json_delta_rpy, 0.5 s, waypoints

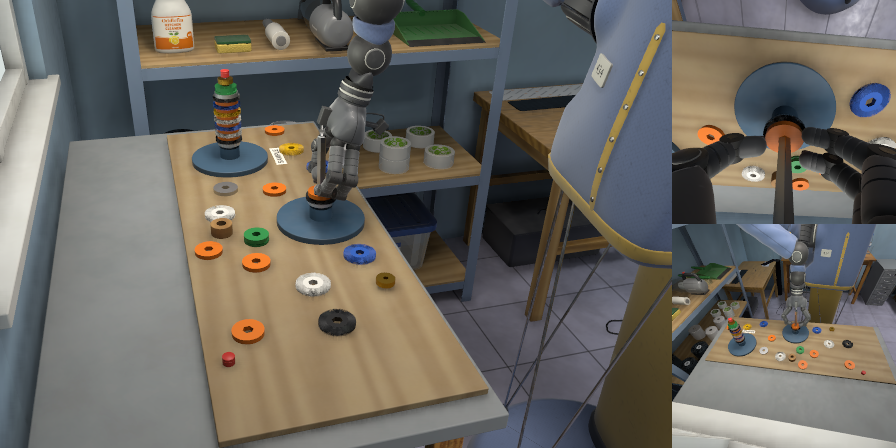R 614 -135 84, 31 6 -95, -17 98 0, 39, tips 0 -32 159, 15 30 160, -15 29 160. Base. Camera 732 974 668, -11 -85 -51, -99 12 2

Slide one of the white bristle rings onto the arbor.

{"arm": {"position": {"x": 0.6, "y": 8.1, "z": 153.3}, "rotation": {"roll": -3.0, "pitch": 16.4, "yaw": -1.3}, "grip": 0.40, "thumb": {"thumb_x": 0.0, "thumb_y": -10.5, "thumb_z": 9.0}, "index": {"index_x": 0.0, "index_y": 11.2, "index_z": 9.1}, "middle": {"middle_x": 0.0, "middle_y": 11.3, "middle_z": 9.1}}}
